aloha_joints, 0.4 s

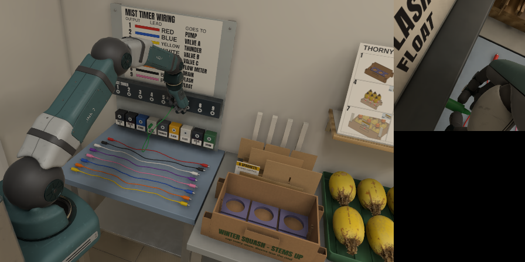R joints -6 48 66 52 99, 745 108 207, 22 62 -75, 11 -78 -62, 7, tips 17 31 106, 18 62 107, 7 44 67. Torso joints 705. Camera -190 -500 779, 76 39 -52, 50 -86 9
[-0.111, 0.832, 1.156, 0.908, 1.733, 0.07, 0.017, 0.031, 0.106, 0.018, 0.062, 0.107, 0.007, 0.044, 0.067, 0.705]

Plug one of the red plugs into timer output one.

[-0.089, 0.686, 1.336, 0.863, 1.684, 0.08, 0.017, 0.031, 0.105, 0.018, 0.063, 0.107, 0.007, 0.044, 0.073, 0.705]
